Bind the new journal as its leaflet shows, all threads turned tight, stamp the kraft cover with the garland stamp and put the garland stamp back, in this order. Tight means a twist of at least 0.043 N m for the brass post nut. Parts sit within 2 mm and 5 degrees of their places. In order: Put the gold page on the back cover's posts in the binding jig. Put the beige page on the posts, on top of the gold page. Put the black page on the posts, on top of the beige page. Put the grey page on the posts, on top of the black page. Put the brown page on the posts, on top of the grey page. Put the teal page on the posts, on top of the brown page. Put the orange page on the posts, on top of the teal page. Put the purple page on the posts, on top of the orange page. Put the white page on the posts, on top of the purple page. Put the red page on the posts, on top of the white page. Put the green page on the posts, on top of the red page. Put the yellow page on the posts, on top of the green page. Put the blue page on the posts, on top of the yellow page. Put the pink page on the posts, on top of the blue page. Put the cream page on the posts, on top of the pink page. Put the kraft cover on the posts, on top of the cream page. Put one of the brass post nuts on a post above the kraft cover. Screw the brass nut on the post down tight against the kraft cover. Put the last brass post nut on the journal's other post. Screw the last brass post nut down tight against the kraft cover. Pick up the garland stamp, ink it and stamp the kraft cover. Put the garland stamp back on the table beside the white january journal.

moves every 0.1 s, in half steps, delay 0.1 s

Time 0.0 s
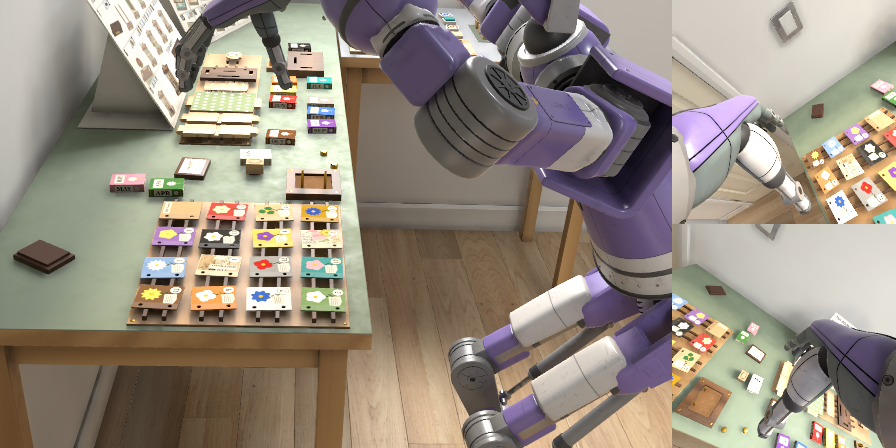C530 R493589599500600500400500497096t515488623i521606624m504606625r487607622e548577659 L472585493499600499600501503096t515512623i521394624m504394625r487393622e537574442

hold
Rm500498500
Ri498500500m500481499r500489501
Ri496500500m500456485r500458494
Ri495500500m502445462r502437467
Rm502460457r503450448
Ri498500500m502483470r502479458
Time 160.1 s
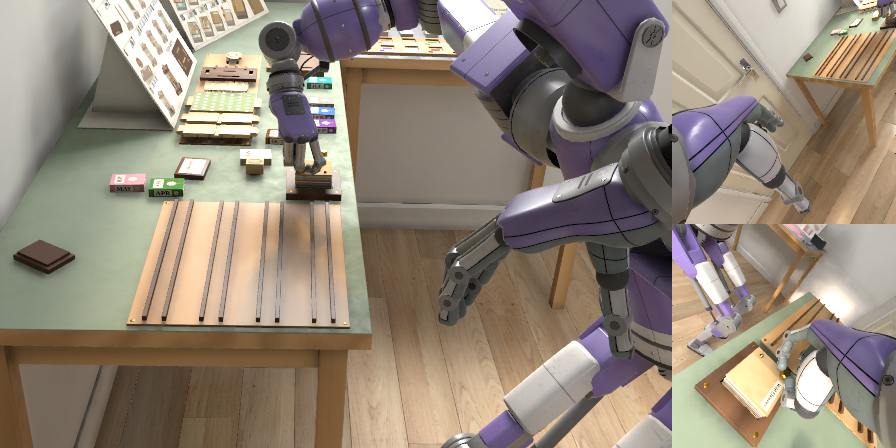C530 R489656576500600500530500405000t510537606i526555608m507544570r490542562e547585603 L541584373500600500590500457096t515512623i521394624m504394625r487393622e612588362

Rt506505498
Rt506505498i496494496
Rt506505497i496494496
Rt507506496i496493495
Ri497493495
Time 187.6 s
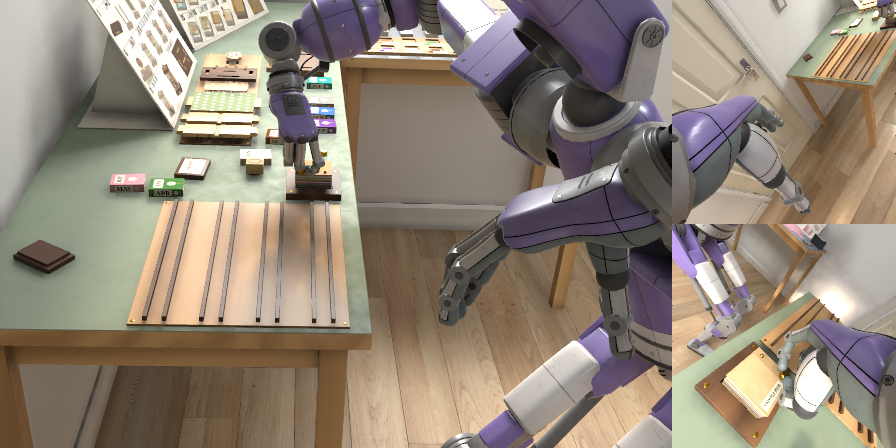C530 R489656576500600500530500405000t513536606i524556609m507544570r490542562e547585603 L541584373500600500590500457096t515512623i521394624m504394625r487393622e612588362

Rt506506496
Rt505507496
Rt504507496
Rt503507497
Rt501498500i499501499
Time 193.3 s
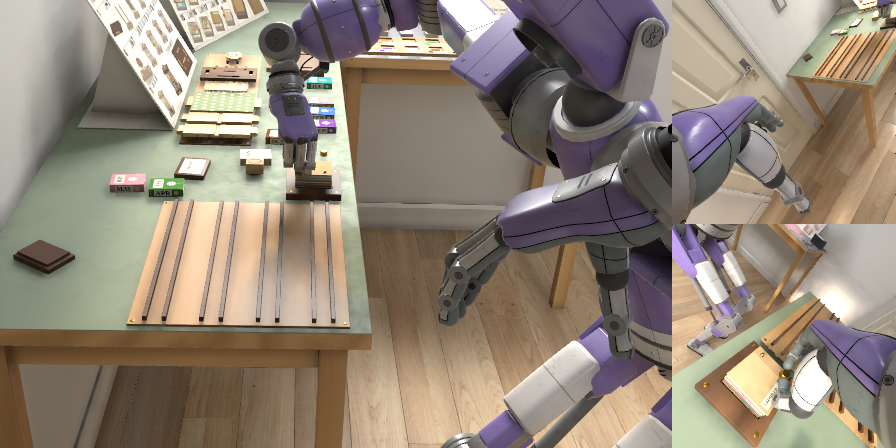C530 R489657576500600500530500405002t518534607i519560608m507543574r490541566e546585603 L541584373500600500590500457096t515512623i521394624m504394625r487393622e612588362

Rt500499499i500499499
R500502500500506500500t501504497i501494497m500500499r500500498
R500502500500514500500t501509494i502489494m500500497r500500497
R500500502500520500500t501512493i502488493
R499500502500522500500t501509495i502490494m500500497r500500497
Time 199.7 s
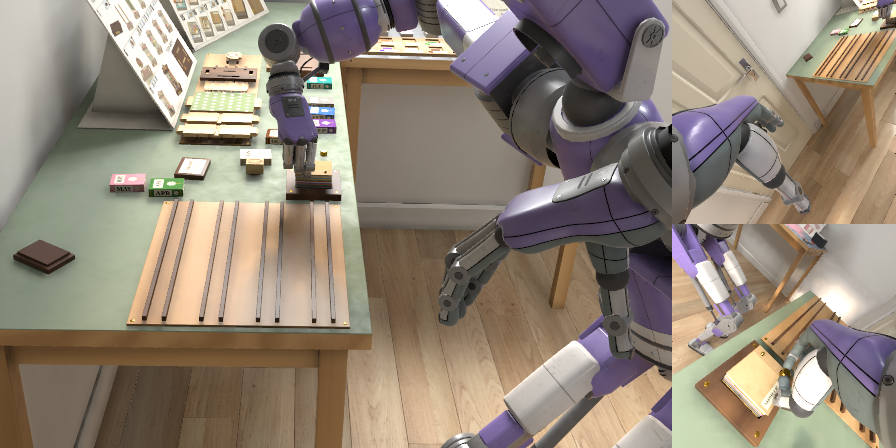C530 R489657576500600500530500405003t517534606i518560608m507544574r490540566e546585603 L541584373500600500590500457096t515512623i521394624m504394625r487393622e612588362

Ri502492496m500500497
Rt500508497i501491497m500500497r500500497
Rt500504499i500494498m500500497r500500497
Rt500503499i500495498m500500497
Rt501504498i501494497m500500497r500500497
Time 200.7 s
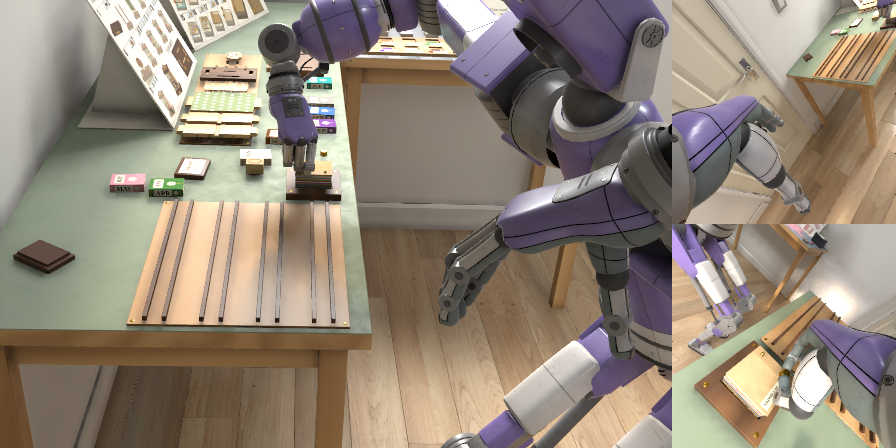C530 R489657576500600500530500405002t518535605i519559608m507544564r490541557e546585603 L541584373500600500590500457096t515512623i521394624m504394625r487393622e612588362

Rt501506497i501492496
Rt501507497i502491496r500501499
Rr500501499
hold
Ri501491495
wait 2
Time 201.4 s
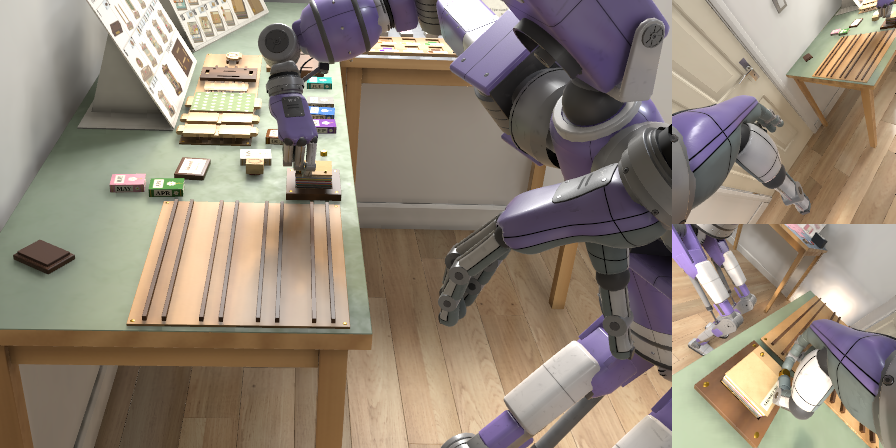C530 R489657576500600500530500405002t518535606i518559608m507545563r490543556e546585603 L541584373500600500590500457096t515512623i521394624m504394625r487393622e612588362

Rt501505497i501496497m500500501r500500501
Rt501498500i501504500m500500502r500499502
Rt499498500m500500503r500499503
Rt496498500i505503500
Rt492500500i508500500m500500502r500500502
Rt491501500i509497500m500500502
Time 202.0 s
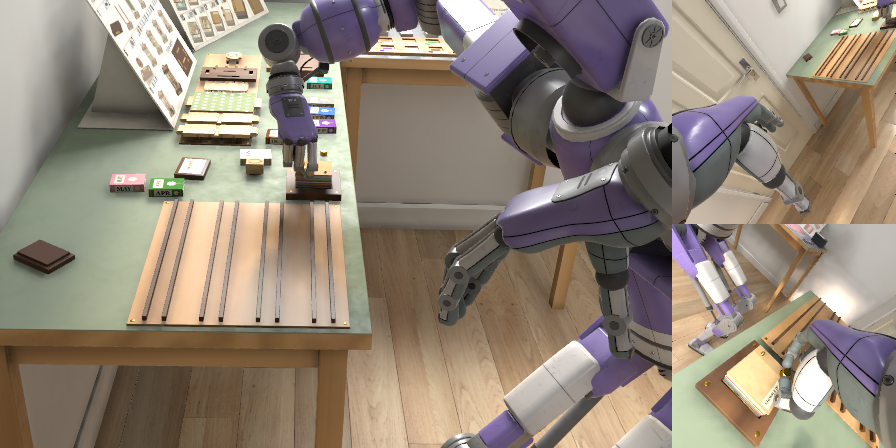C530 R489657576500600500530500405005t514533605i523562608m507545566r490542559e546585603 L541584373500600500590500457096t515512623i521394624m504394625r487393622e612588362

Rt493502500i505496500r500500501
Rt499505499i500493499m500500502r500500501
Rt505510498i495490497
Rt508512496i494489495r500500501
Rt508508498i495492496
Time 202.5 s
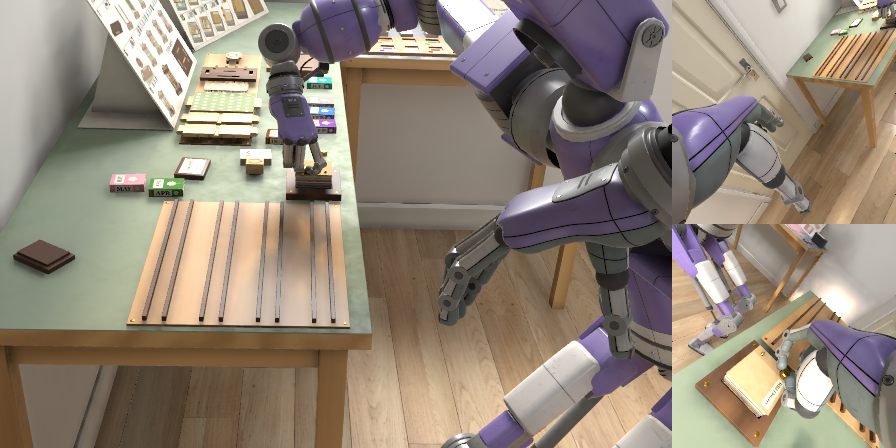C530 R489657576500600500530500405000t509538605i527555608m507545568r490542560e546585603 L541584373500600500590500457096t515512623i521394624m504394625r487393622e612588362

Rt508508497
Rt508507496i494492494
Rt509507495m500500501
Rt510508495r500499501
Rt510509494
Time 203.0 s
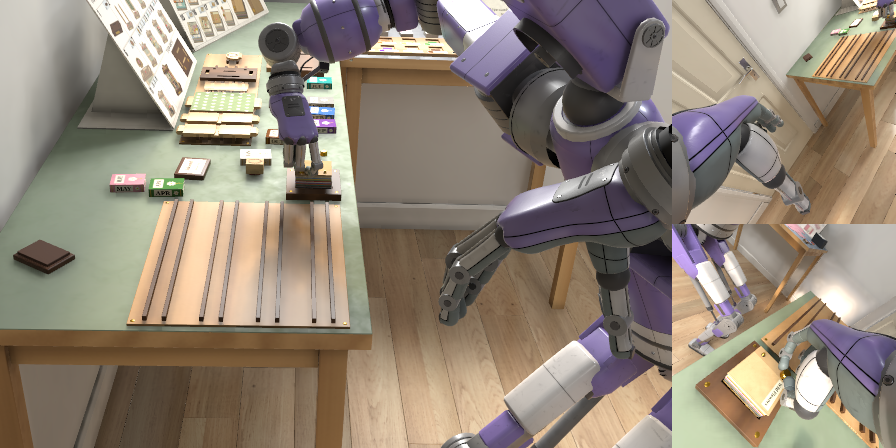C530 R490657576500600500530500405000t514537606i524557609m507545569r490542561e546585603 L541584373500600500590500457096t515512623i521394624m504394625r487393622e612588362

Ri497490494
Rt506510494
hold
Rt502508495i500492495
Rt500500499i499502499
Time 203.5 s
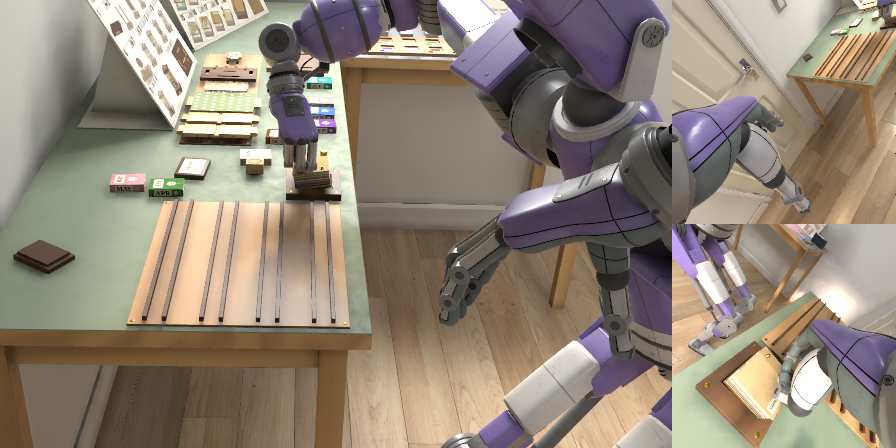C530 R489657576500600500530500405000t520541603i520554606m507545569r490541562e546585603 L541584373500600500590500457096t515512623i521394624m504394625r487393622e612588362

Rt499493502i498509502
Rt499491503i498510503
Rt499493502
hold
Rt499499500i501501500
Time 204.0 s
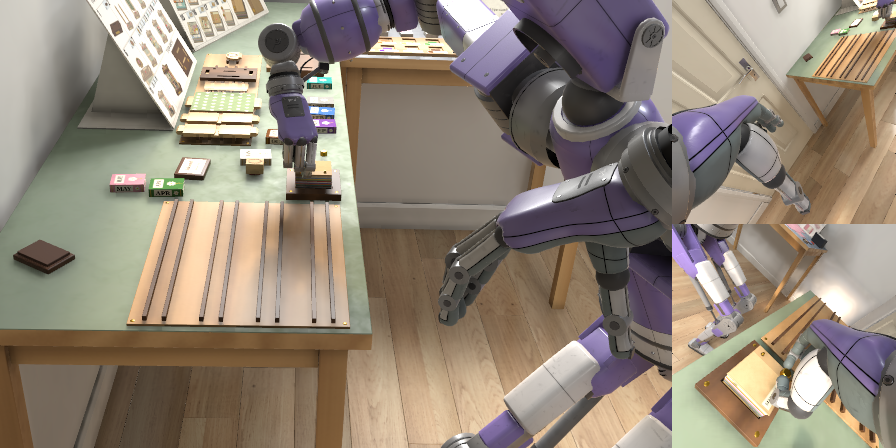C530 R489657576500600500530500405007t519532605i518563608m507545569r490541562e546585603 L541584373500600500590500457096t515512623i521394624m504394625r487393622e612588362

Rt500499500i500501500
Rm500500501r500500501
Rt499498501m499499504r500499504
Rm499499504r500499504
Rt499503501i500496500m500499503
R500500498t499505501i500495500
R501498498i500495500m500500501
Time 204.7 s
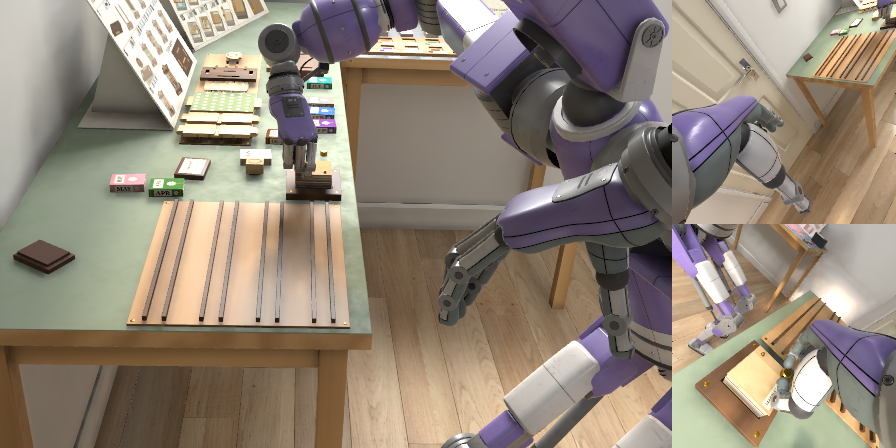C530 R489657576500600500530500405004t518533606i518561608m506544574r490540566e546585603 L541584373500600500590500457096t515512623i521394624m504394625r487393622e612588362

Ri501494500
R500500500500502500500t500497499i500499499
R500500500500508500500t501503496i501494496m500500499r500500499
R500500500500516500500t501509494i502490494m500500497r500500497
R500500500500522500500t502513493i503488493
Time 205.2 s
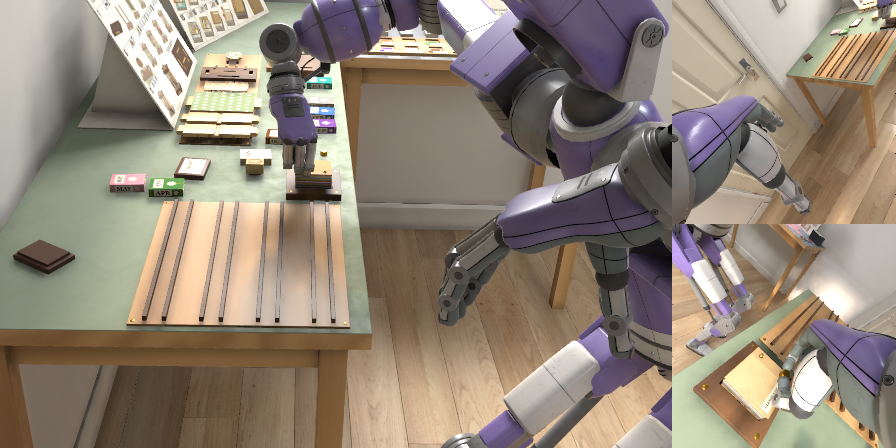C530 R489657576500600500525500403002t518534605i518558607m506544573r490540564e547584603 L541584373500600500590500457096t515512623i521394624m504394625r487393622e612588362

R500500500500524500500m500500497r500500497
R500500502500524500500t501513494i500487493m500500497r500500497
R500500502500522500500t501513494m500500497
Rm500500497r500500497
Rt504513493i499487491m500500497
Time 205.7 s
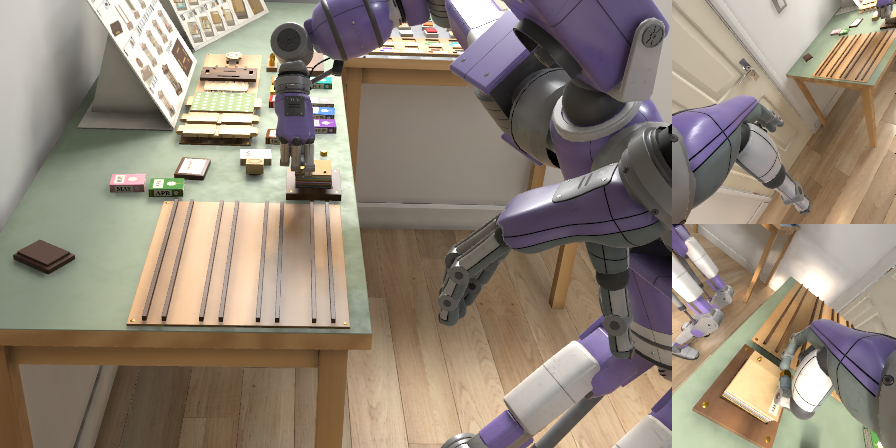C530 R489657576501600500507500400000t516535606i521558608m506544568r490540560e551582603 L541584373500600500590500457096t515512623i521394624m504394625r487393622e612588362

R498500500500502500500m500500497r500501497
hold
Rm500500497
Rm500501498r500501499
Rt504509496i502490495
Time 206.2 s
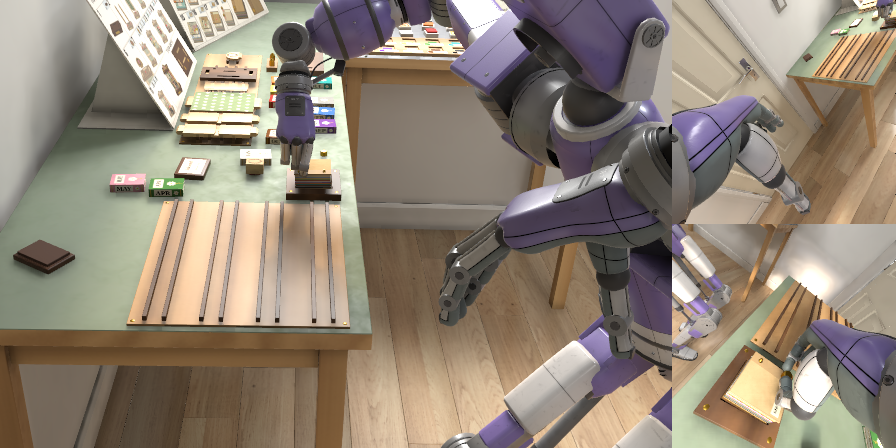C530 R490657576501600500506500400001t515535606i518558608m506544563r490542557e551582603 L541584373500600500590500457096t515512623i521394624m504394625r487393622e612588362

Rt501503499i500497499m500500501
Rt500499500i500501500m500499502r500499501
Rt500498500i500502500
Rt500498500
Rt500497501i500503500
Rt500495500i499505499m500500502r500500502
